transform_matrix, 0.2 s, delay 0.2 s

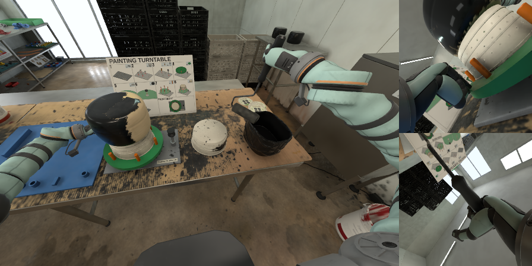R 530 -309 1251, 91 -40 8, 38 91 13, 9, tips 13 12 105, 16 34 55, 5 33 55. L 616 257 918, 24 -67 -70, -24 66 -71, 0, tips 18 -37 67, 14 -42 105, 5 -36 62. Base. Head -11 40. Camera 143 -17 1363, 66 -14 -74, -19 -98 2
right matrix: 0.127 0.384 0.914 0.530 0.092 0.913 -0.396 -0.309 -0.988 0.134 0.081 1.251; gripper: 0.009; thumb: 0.013 0.012 0.105; index: 0.016 0.034 0.055; middle: 0.005 0.033 0.055
left matrix: -0.940 -0.241 0.242 0.616 -0.341 0.659 -0.670 0.257 0.002 -0.713 -0.701 0.918; gripper: 0.000; thumb: 0.018 -0.037 0.067; index: 0.014 -0.042 0.105; middle: 0.005 -0.036 0.062
base: 0.000 0.000 0.000
head: -0.190 0.700

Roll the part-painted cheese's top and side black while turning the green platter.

right matrix: 0.042 0.662 0.748 0.520 0.153 0.736 -0.660 -0.449 -0.987 0.143 -0.070 1.214; gripper: 0.012; index: 0.017 0.038 0.053; middle: 0.006 0.036 0.053
left matrix: -0.940 -0.243 0.241 0.616 -0.342 0.661 -0.668 0.256 0.004 -0.710 -0.704 0.913; thumb: 0.018 -0.037 0.068; index: 0.014 -0.042 0.104
